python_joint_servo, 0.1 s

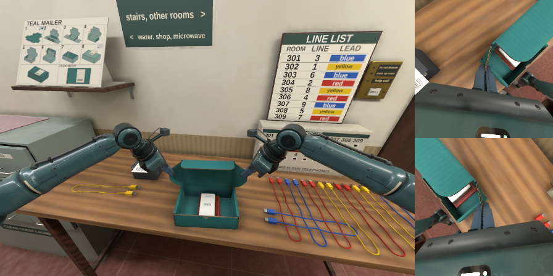R joints 74 46 -68 99 82 -71 -8, 540 -139 978, 30 41 -86, 84 -54 4, 2. L joints 73 43 -66 95 82 -72 -11, 552 133 977, 29 -42 -86, -85 -52 -4, 2. Torso joints 379. Base. Head 0 27. Camera 121 0 1336, 89 0 -45, 0 -100 0
right.servo_j([1.296, 0.797, -1.187, 1.727, 1.440, -1.245, -0.143])
right.gripper.move(0.002)
left.servo_j([1.276, 0.749, -1.154, 1.663, 1.432, -1.263, -0.184])
left.gripper.move(0.002)
torso.move(0.379)
base.move(0.000, 0.000, 0.000)
head.move(-0.002, 0.471)

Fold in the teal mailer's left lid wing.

right.servo_j([1.291, 0.803, -1.203, 1.829, 1.307, -1.233, 0.122])
right.gripper.move(0.000)
left.servo_j([1.273, 0.754, -1.174, 1.755, 1.316, -1.260, 0.070])
left.gripper.move(0.000)
